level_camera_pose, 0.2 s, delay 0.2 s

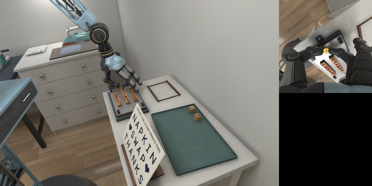R -151 463 747, 16 99 -4, 94 -17 -29, 14, tips 0 -18 156, 30 95 177, 0 19 162, -30 95 176. Base. Camera 502, -7 57 82, 99 12 0
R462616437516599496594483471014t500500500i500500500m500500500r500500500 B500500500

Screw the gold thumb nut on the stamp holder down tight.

R462616437516599496594483471000t500510496m500472480
